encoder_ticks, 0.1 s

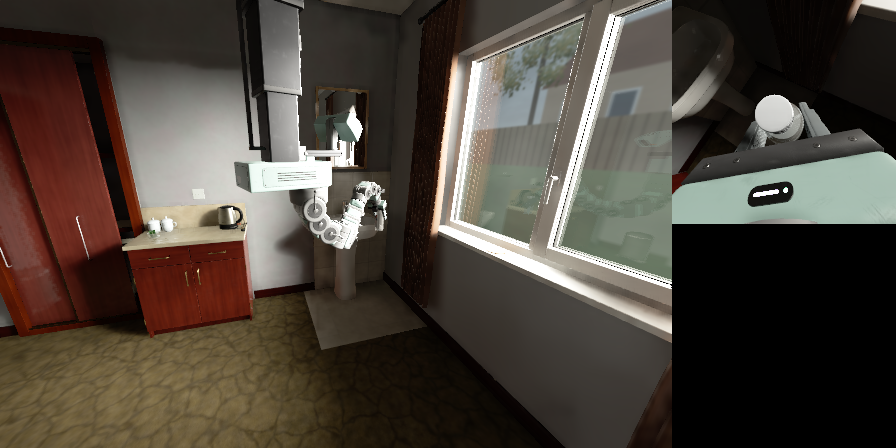R joints 9 22 -30 18 -33 -35 -4, 794 293 218, 55 25 -79, 41 -91 0, 52. Torso joints 163. Base. Camera -327 -869 632, 53 80 -28, 84 -55 0
2152,2296,1706,2253,1675,1646,2003,52,163,0,0,2048

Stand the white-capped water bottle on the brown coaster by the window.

2152,2298,1708,2251,1679,1647,2007,48,163,6,-3,2041
